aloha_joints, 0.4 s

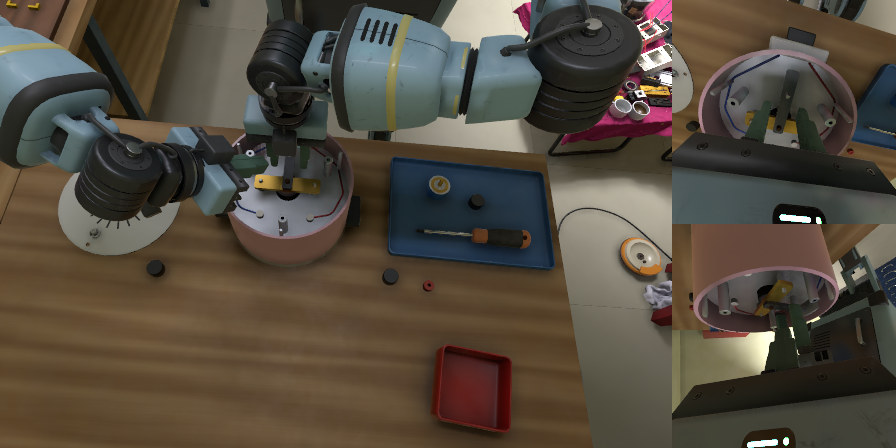R joints 115 45 -107 99 -38 72 85, 396 -129 179, -52 57 -64, -73 -68 0, 0. L joints 116 -2 -102 100 92 -78 103, 350 -90 129, 0 0 -100, -1 100 0, 36. Torso joints 448. Base. Camera 718 -31 730, -40 4 -92, -7 100 7
[2.018, -0.036, -1.772, 1.749, 1.603, -1.361, 1.791, 0.32, 2.010, 0.791, -1.868, 1.735, -0.655, 1.261, 1.488, 0.00, 0.448, 0.000, 0.000, 0.000]

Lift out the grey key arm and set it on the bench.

[2.004, -0.039, -1.783, 1.745, 1.588, -1.352, 1.792, 0.32, 2.010, 0.791, -1.867, 1.735, -0.655, 1.261, 1.487, 0.00, 0.448, 0.000, 0.000, 0.000]
